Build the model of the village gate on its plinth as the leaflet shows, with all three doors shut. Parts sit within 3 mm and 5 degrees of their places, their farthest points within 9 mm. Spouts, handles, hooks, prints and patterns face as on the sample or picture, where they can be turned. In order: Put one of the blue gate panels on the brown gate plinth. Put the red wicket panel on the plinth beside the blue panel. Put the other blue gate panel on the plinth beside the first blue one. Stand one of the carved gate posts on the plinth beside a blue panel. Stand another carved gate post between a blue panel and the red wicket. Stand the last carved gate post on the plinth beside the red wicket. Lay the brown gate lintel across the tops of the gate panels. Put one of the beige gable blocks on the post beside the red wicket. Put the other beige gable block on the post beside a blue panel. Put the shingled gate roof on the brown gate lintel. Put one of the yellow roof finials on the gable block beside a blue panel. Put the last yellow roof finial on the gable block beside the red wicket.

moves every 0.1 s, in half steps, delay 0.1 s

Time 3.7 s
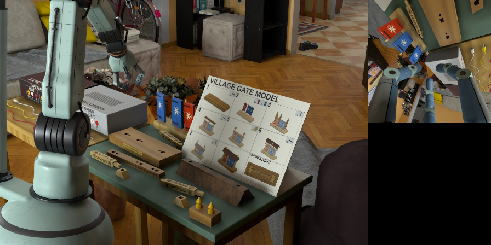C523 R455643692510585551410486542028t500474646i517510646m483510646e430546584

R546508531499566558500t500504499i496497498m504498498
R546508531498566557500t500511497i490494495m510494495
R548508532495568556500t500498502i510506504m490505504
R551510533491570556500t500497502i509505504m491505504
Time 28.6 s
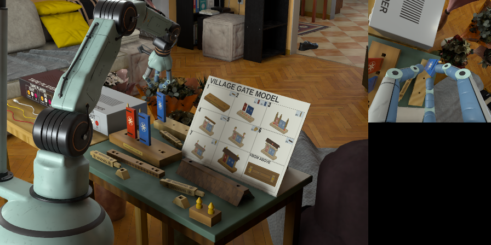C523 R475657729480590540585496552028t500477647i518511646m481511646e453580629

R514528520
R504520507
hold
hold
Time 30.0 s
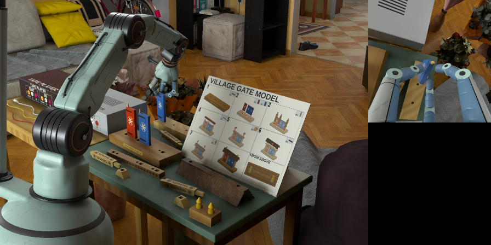C523 R478670733478589541586498550028t500477647i518511646m481511646e455586633

R500520500
R500506500
hold
hold
Rt500506500i496498501m504497501
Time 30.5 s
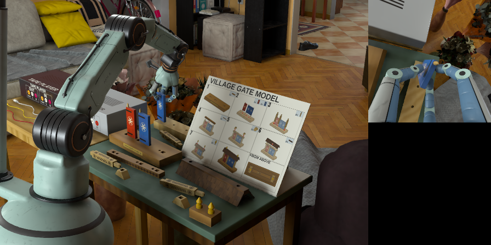C523 R478673733479589541586498550028t500477647i518511646m481511646e455587633

Rt500503500i499500500m501499500
Rt500505498i495497498m506497498
Rt500505500i496497500m505497500
Ri497498501m503498501
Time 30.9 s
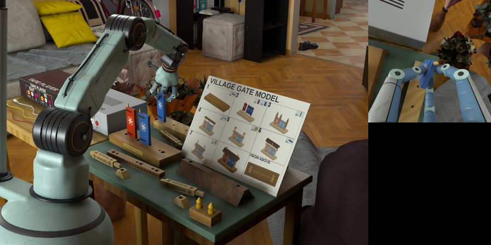C523 R478673733479589541586498550018t500483646i515509646m485509646e455587633

Rt500498501i498498501m500500501
Rt500501499i499499499m501499499
Rt500505498i495497497m505496497
Rt500509496i492495495m509494495
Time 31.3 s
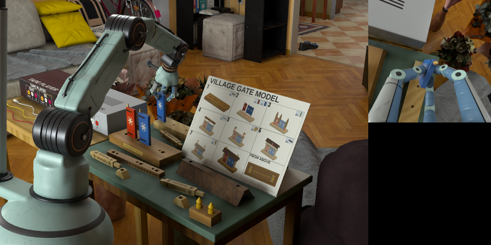C523 R478673733479589541586498550016t500483647i513508646m487508646e455587633

Rt500509496i491494495m510494495
Rm508495496
Ri495495497m505495497
hold
Ri496494498
hold
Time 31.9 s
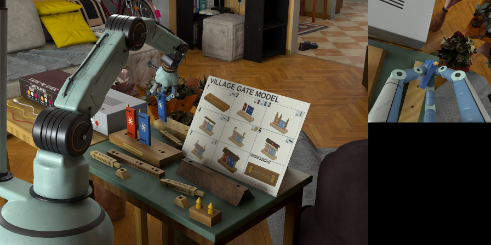C523 R478673733479589541586498550010t500485646i510508645m491507645e455587633

R500496500i497494498m503494498
R500478500
R500454500500498500500
R495432503499490494500
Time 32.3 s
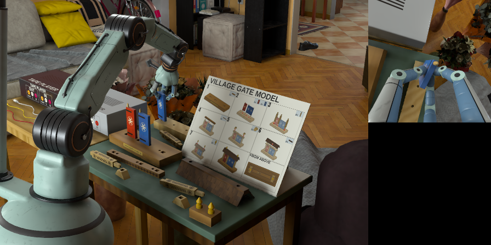C523 R478670733478589541586498550011t500484646i510507645m490507645e455586632

R490422506499480487500
R484422509499462478500
R484432505498446469500
R489452488496436465500i497493497m502494497
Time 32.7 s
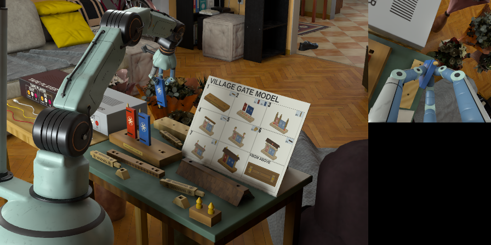C523 R475654734482592536573488568010t500484646i510507645m490507645e451583632

R495472471494434466500
R498488460492434470500
R499496454490432471500
R502500451489430474500
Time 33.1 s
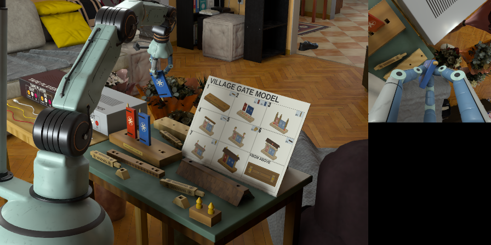C523 R474648727491597524527479594010t500484646i510507645m490507645e448579630

R501502449488430475500t500509496i498493497m502494498
R502506448486430476500
R502508448484430479500
R504508447483428482500t500508497i494496497m506496497
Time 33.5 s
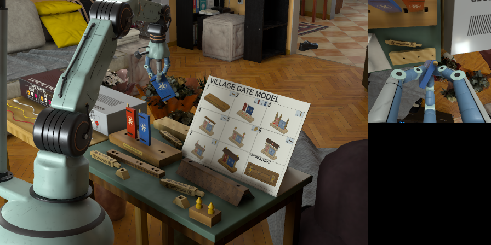C523 R475649716500599513472488595011t500484646i510507645m490507645e445573626

R504510447481428483500
R505510444478430485500
R504514442477430488500
R505514444476428491500
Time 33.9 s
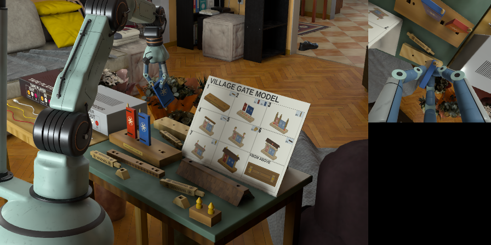C523 R476652703509600500426507567009t500484647i509507645m492507645e443569622

R504512442474430492500
R503512441472430495500
R503514441471430498500
R502516439469430499500
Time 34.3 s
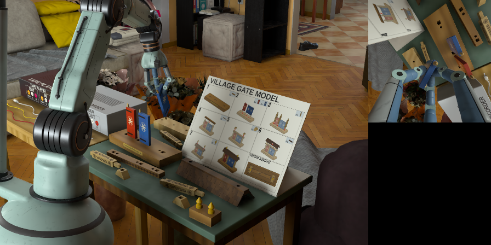C523 R477655690517598487403519517009t500484647i509507645m492507644e441565618

R501516437469432502500
R499518434465434504500
R497520430465436507500
R487524434467440507500
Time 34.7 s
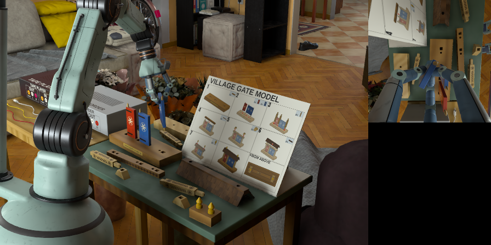C523 R478659673527593474411513457009t500484647i509507645m492507644e440562615

R480528442472450507500
R483532462481468504500
R490532478490486503500
R495520491
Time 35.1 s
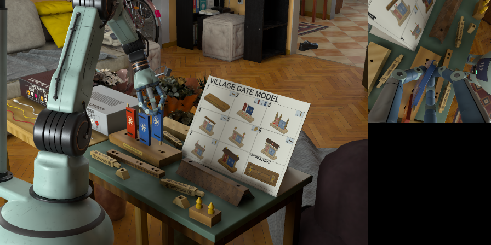C523 R474666664531589468425502434009t500484647i509507645m492507644e438561614

R499506498498498501500
hold
hold
hold
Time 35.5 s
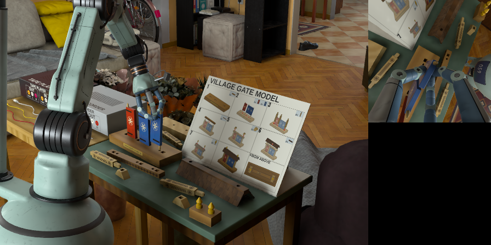C523 R474667664531589467426501433009t500484647i509507645m492507644e438561614

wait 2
R498500501502500499500
R495502503505498497500
R493504504506498494500
R493504504506496494500
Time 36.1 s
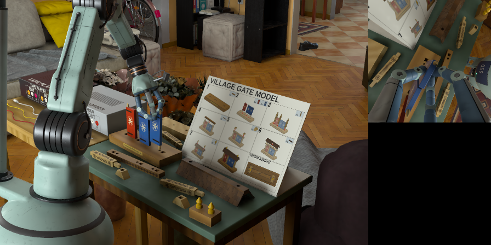C523 R473667664533589470426505432009t500484647i509507645m492507644e437560613

R494504506506496494500
R493504504504498495500
R495506503503498498500
R497508502502498499500
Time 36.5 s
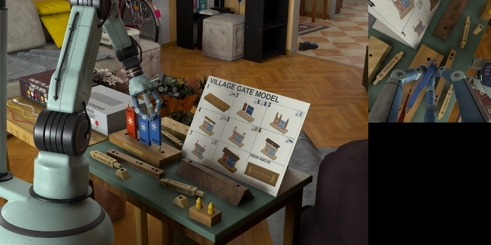C523 R472668665537589474428510431009t500484647i509507645m492507644e436560613

R500510500
R500510500
R500510500
R500510500
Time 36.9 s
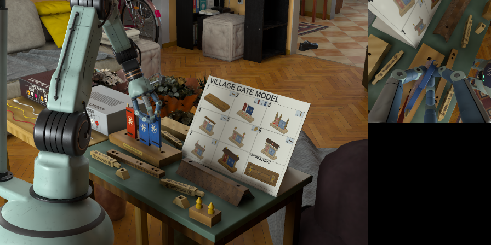C523 R472670665537589474429510431009t500484647i509507645m492507644e436560614

R500510500
R500510500
R500510500
R500510500
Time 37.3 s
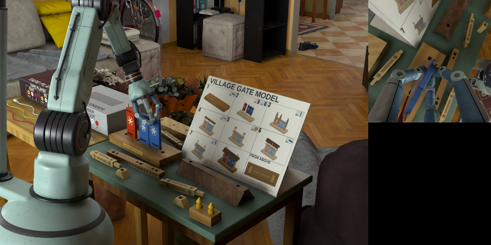C523 R472673666537589474429510431009t500484647i509507645m492507644e437561615

R500508500
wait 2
R500502500t500507497i498496498m502496498
R500500500t500501498i503499500m497499500
Rt500496500i509503502m491503502
